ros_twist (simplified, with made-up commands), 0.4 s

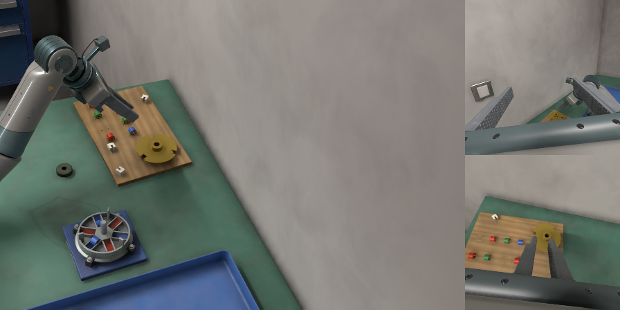R 667 -355 152, 61 -14 -78, -20 -98 2, 24. L 559 -11 463, 55 -83 -7, -83 -55 6, 128. Camera 18 -1344 1222, 51 49 -71, 77 -63 12

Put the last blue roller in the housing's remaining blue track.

right_twist: {linear: {x: 0.038, y: 0.054, z: -0.040}, angular: {x: 0.00, y: -0.05, z: 0.45}}
right_gripper: {position: 0.024}
left_twist: {linear: {x: 0.000, y: -0.001, z: 0.000}, angular: {x: 0.00, y: 0.00, z: 0.00}}
left_gripper: {position: 0.128}
